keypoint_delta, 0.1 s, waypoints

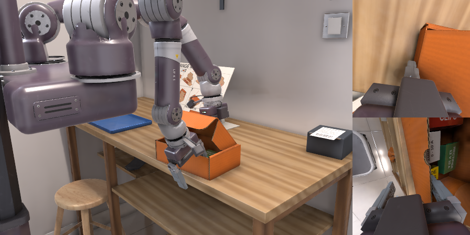R 39 410 879, 31 90 30, 65 -43 63, 94. L 131 369 1034, 12 99 -12, -72 0 -70, 0. Base. Camera 428, -1 26 96, 100 3 0

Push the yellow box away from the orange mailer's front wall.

R500508506500500500500500500 L501500500494500497501500503 B500500500
